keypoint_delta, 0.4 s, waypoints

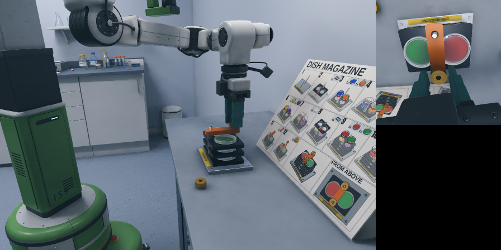R 119 220 682, 0 100 0, -24 0 97, 35. Base. Camera 333, -1 31 95, 100 4 0

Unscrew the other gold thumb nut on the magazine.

R500501500453500510546500491 B500500500
